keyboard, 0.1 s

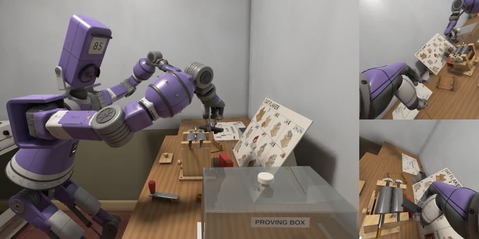R 104 230 759, -1 100 0, 60 0 80, 8, tips 15 31 124, 15 62 125, 6 45 63, -10 43 56. L -24 123 1219, 18 98 -10, -85 21 48, 45, tips 15 -17 124, 24 -77 126, 7 -77 126, -10 -40 66. Base. Camera 437, -1 25 97, 100 6 0

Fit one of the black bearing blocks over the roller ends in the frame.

R> a8 r7 w22 q6 x8
